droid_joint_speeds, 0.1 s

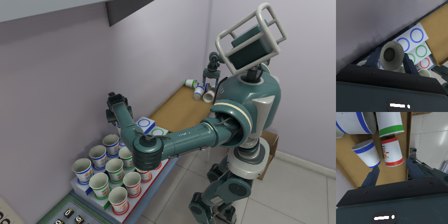R joints 123 94 -127 116 -91 87 105, 332 -432 973, -1 5 -100, -99 -13 0, 74. L joints 109 64 -107 100 -76 60 -12, 525 272 1065, 33 -35 -88, -71 -71 1, 59. Torso joints 434. Base. Camera -64 815 1703, 41 -69 -60, -86 -51 -1

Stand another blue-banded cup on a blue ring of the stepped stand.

[0.00, 0.03, 0.01, -0.02, -0.09, 0.04, -0.06, 0.33, -0.12, 0.05, 0.13, 0.00, -0.05, 0.04, -0.02, 0.48, -0.003, 0.000, 0.000, 0.00]
